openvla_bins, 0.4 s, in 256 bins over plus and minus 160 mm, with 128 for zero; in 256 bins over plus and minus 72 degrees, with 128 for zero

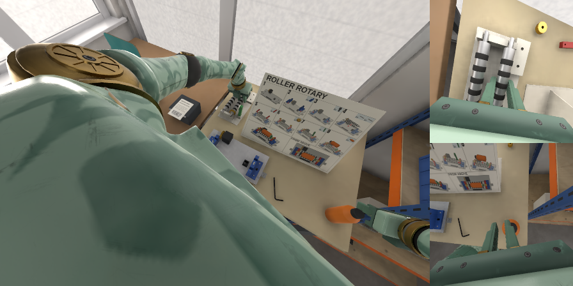R 442 189 443, 15 -2 99, 96 23 -14, 15. L 150 -240 836, 29 33 90, 83 38 -40, 23. Base. Head 50 62. Camera 663, 0 -47 -88

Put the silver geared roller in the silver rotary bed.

128 128 128 128 128 128 36 114 89 71 128 134 139 1 128 128 128 128 128
